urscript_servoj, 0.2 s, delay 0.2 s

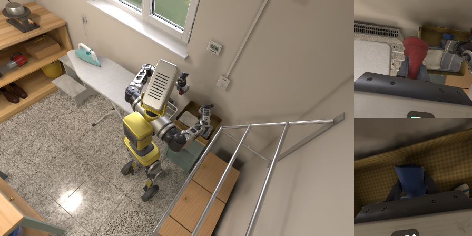R joints 70 3 -95 34 -106 52 25, 636 -72 826, 34 7 -94, 21 -98 0, 52. L joints 82 36 -71 108 -110 101 74, 475 134 1083, 31 4 -95, 12 -99 0, 20. Torso joints 475. Base. Camera -439 -486 2195, 50 32 -80, 72 -67 18
servoj([1.2139, 0.0512, -1.6505, 0.5940, -1.8568, 0.9006, 0.4449]) # right
rq_move(134) # right
servoj([1.4378, 0.6266, -1.2308, 1.8854, -1.9120, 1.7700, 1.2834]) # left
rq_move(208) # left
set_torso([0.475])
set_base([0.000, 0.000, 0.0000])

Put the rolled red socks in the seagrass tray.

rq_move(123) # right
servoj([1.4379, 0.6270, -1.2307, 1.8857, -1.9118, 1.7697, 1.2823]) # left
rq_move(212) # left
